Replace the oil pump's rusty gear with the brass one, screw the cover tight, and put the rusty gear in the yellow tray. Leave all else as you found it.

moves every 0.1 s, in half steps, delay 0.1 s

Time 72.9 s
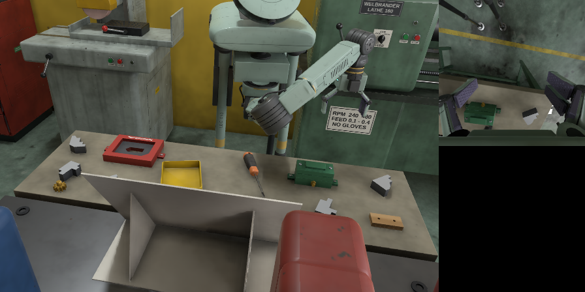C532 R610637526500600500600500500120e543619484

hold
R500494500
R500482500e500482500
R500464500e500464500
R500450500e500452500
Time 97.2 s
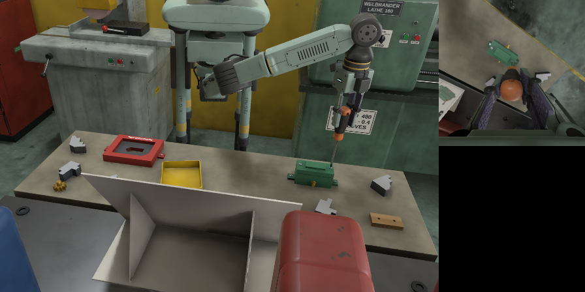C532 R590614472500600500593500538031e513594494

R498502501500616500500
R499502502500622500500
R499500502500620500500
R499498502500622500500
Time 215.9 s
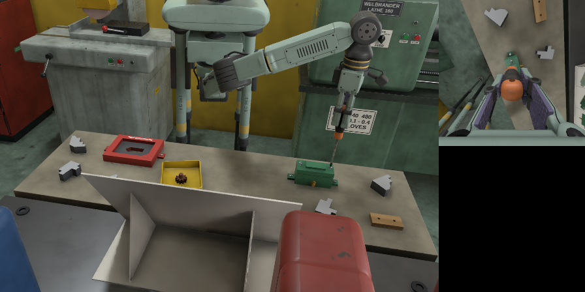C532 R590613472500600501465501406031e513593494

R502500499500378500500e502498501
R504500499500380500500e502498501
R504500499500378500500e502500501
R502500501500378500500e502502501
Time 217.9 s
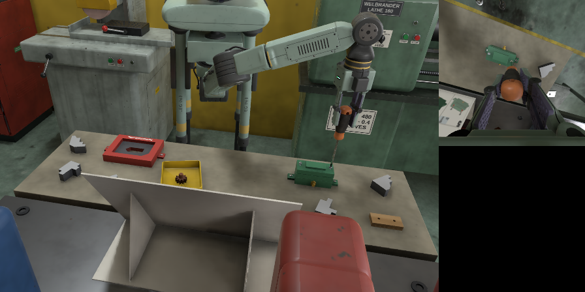C532 R591614472499600500599501515031e512589497

R499508498500624500500
R499508498498626499500e492502498
R498508499498624499500e492502498
R499508498500620500500e494502498
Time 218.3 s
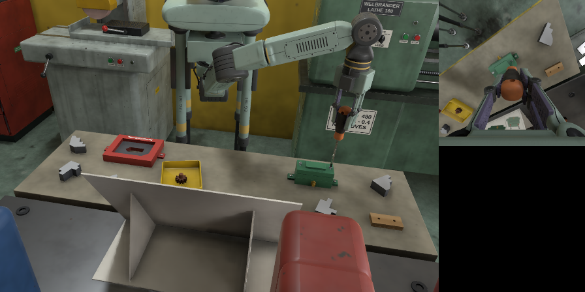C532 R590614472500600500566500425031e511588498

R499508498500624500500e494502498
R498508499500622500500e491494502
R498508499500622500500e490490506
R498508499500624500500e493494502
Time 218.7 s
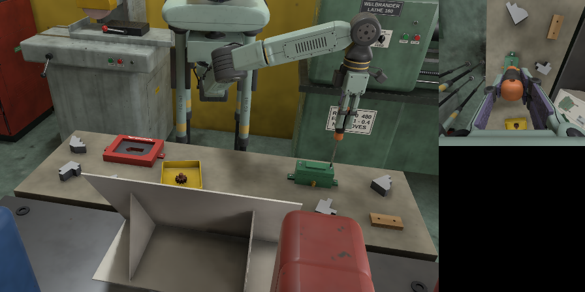C532 R590614472500600500486500401031e510587498

R499508502499622502500e498502499
R501508502499622502500e499502498
R500508500499622502500e499502498
R500508500500624500500e499502498
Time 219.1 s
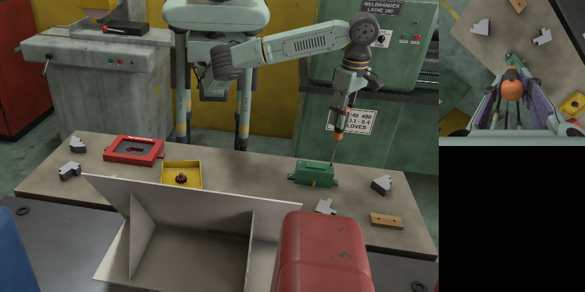C532 R590614473500600500415500448031e509586498

R500508500500624500500e500502500
R502508501502620501500e502502499
R502506499502616501500e502502499
R502506499502574501500
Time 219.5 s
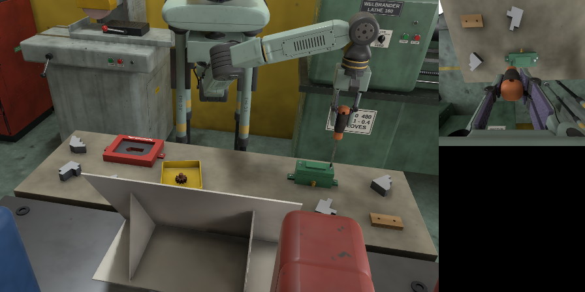C532 R590614473501600500405501532031e509586498

hold
R500506500500508500500
hold
hold
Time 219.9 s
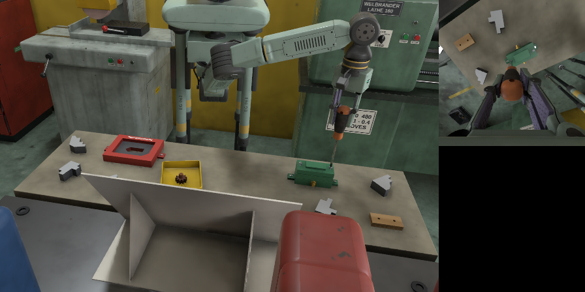C532 R590614473501600500421501561031e509586499

R501498498
R501492498502492501500e507506496
R500492500500452500500e509516490
R498500499500408500500e505522487
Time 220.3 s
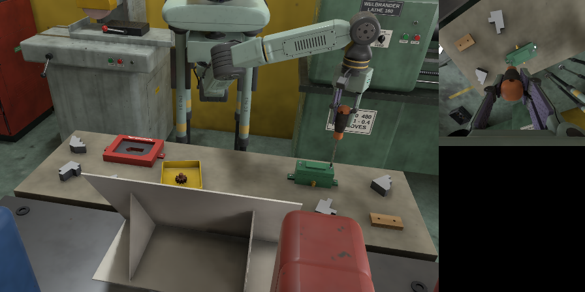C532 R590614473500600500420500559031e510586498

R498502499500386500500
R499500498500378500500
R499500498500380500500
R499500498500380500500
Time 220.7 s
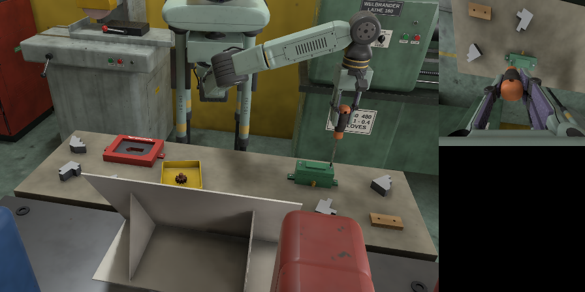C532 R590613472500600500401500489031e511591496

R501500498500380500500e504512493
R501500498500378500500e502504499
R501500498500378500500e502500501
R501500498500380500500e502500501
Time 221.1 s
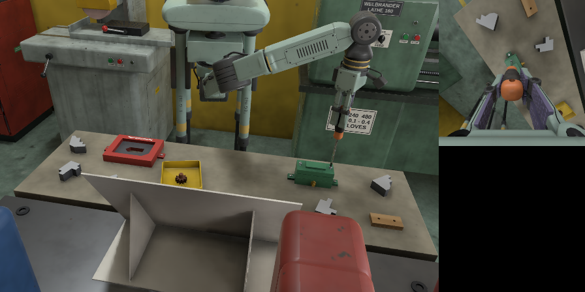C532 R589614472500600501436500423031e512593494

R502500499500380500500e502498501
R502500499500380500500e501498502
R504500499500380500500
R504498501500380500500e501500502
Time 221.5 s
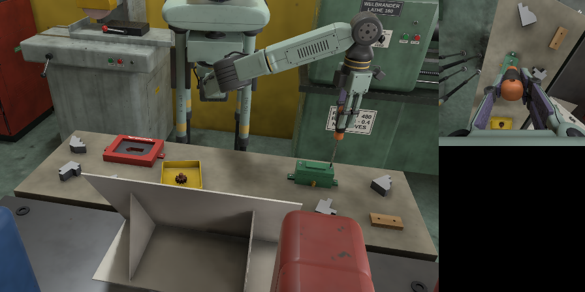C532 R590614471499600500529500404031e513593494

R502500501500380500500
R500500500500378500500e498498501
R502500501501378498500e500498500
R502500501500380500500e499498502
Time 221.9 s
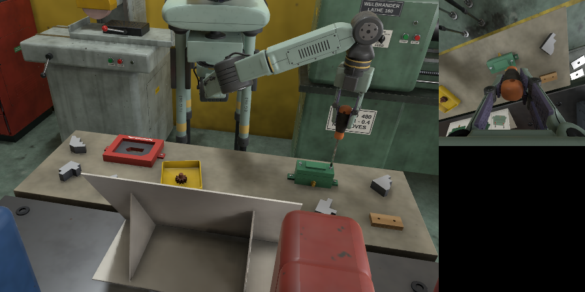C532 R590614472500600500592500461031e513594494

R501500502500380500500e500500500
R501500502500380500500e500500500
R501498502500380500500e500500500
R501500502500386500500e500502500
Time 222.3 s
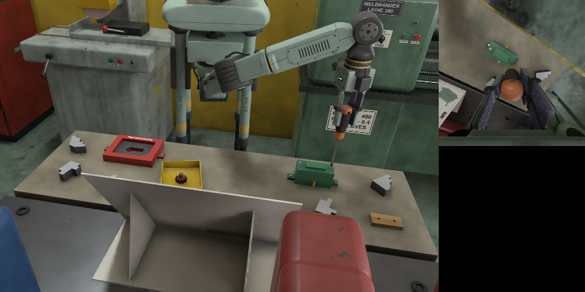C532 R591614472500600500589500545031e513593494

R499506502500426500500
R500510500500480500500
R501508498500544500500
R501508498500594500500
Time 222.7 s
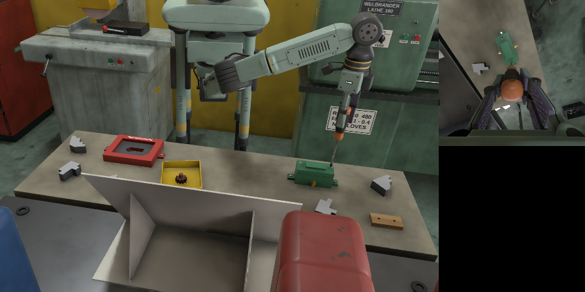C532 R591614472500600500554500584031e513594494

R501508496500618500500
R501508496500622500500
R499508496500622500500
R499508498500622500500e486476513
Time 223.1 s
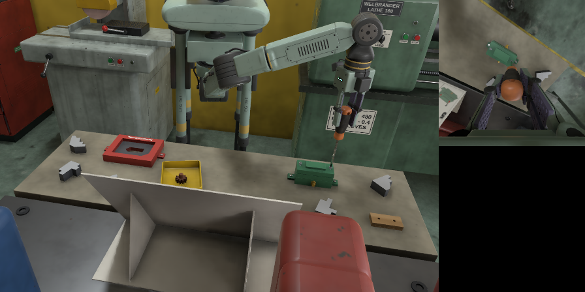C532 R591614472500600500597500525031e513591496

R499508498500622500500e490488506
R499508498500624500500e493496502
R499506498500624500500e497506497
R499508498500624500500
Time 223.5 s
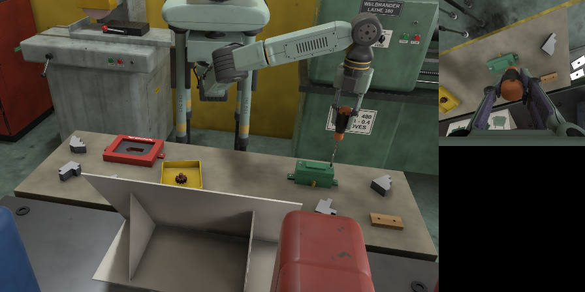C532 R590614472500600500581500442031e511588498

R498508499500622500500e494502498
R498508499500622500500e495506495
R498508499500624500500e494500498
R498508499500622500500e497502497
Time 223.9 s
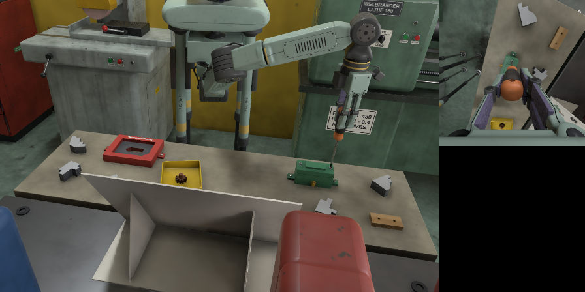C532 R590614472500600500507500400031e510588497

R500508500499622502500e496502499
R500508500499622502500e499506496
R500508500500622500500e496498501
R499508502500624500500e497504497
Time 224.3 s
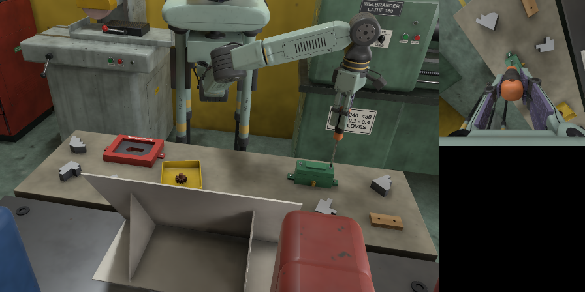C532 R590614472500600500429500430031e510588497

R500508500500626500500e498500499
R502508501499626502500e501506496
R502508501502624501500e501502498
R502506501502614501500e502508494
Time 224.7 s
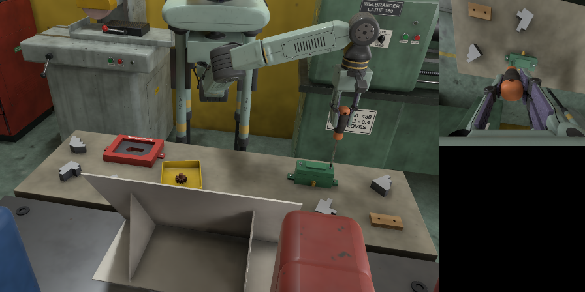C532 R590614473501600500400501500031e510588497

R502506501502576501500
hold
R500506500
R500506500502502501500
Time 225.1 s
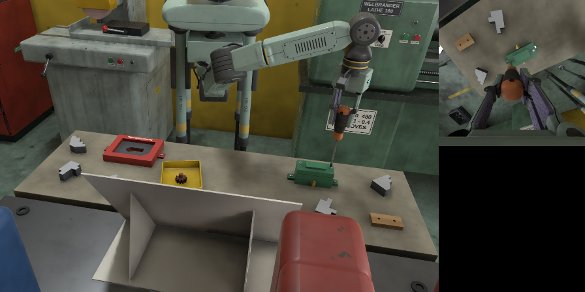C532 R590614473500600500420500560031e510588497

hold
hold
R500498500
R500492500502494501500
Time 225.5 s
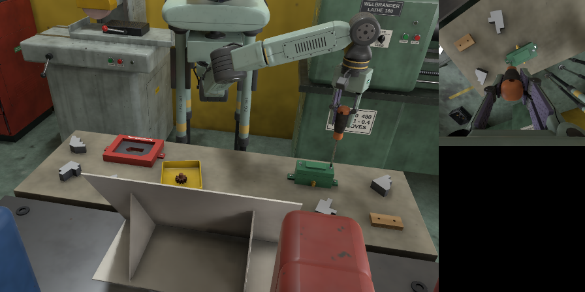C532 R590614473500600500421500561031e510588497

R498492499500452500500
R498498499500408500500e508524486
R499502498500384500500
R499502498500380500500
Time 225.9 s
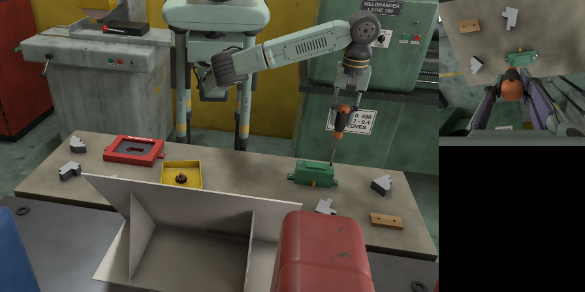C532 R590614473500600500402500521031e511590496

R499500498500382500500
R499500498500382500500e503506497
R501500498500378500500e501498502
R501498498500380500500e501496502
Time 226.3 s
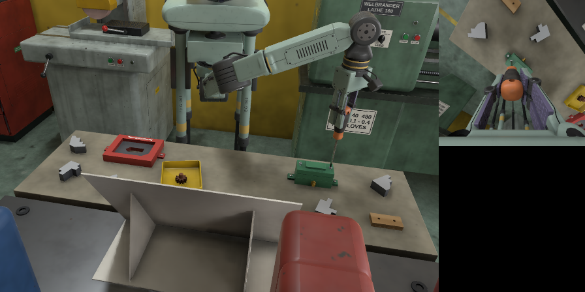C532 R589614472500600500421500439031e512594494

R501498498500380500500e502498501
R501500496500378500500e502500501
R502502499500380500500e502500501
R502500499500378500500e502500501
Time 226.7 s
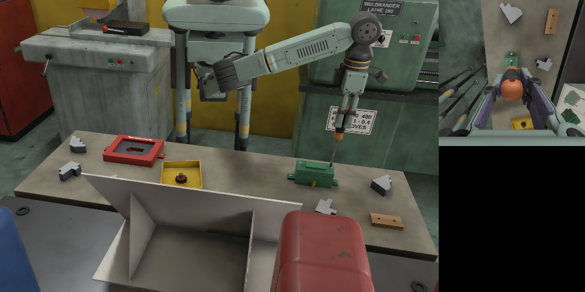C532 R590614471500600500497500400031e513593494

R504498499498382499500e502500501
R504500501500380500500e501500502
R502500501500378500500
R502500501500380500500e502502501
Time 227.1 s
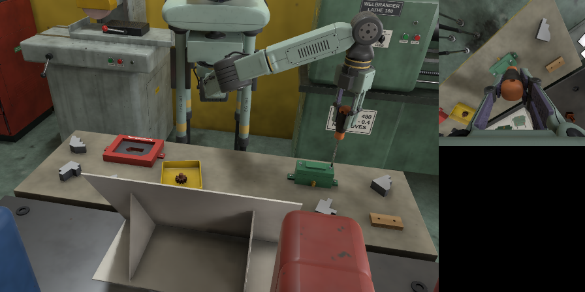C532 R590614471500600500575500433031e513593494

R502500501500380500500e502498501
R501500502500380500500e502498501
R501500502500378500500e500500500
R501500502500378500500e500500500
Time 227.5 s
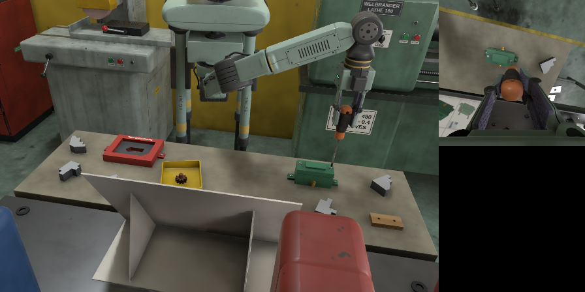C532 R591614472500600500600500503031e513594494

R499500502500380500500e500498500
R499502502500388500500
R499506502500426500500e499504498
R502510501500482500500
